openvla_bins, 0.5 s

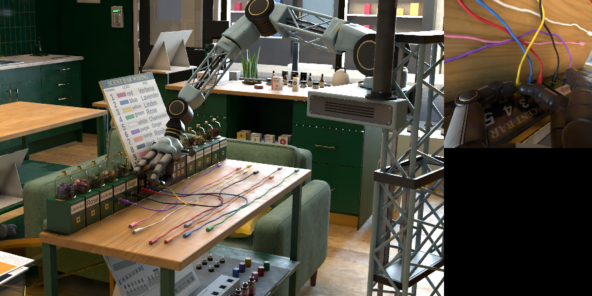R -221 130 2347, -26 93 -26, -33 -34 -88, 3, tips 0 -15 158, 30 99 174, 0 11 161, -30 118 163. Base. Camera 1569, 2 -98 -22

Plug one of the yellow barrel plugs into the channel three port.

125 128 129 128 127 128 0 128 128 128 128 127 128 128 128 128 128 128 128 128 128 128
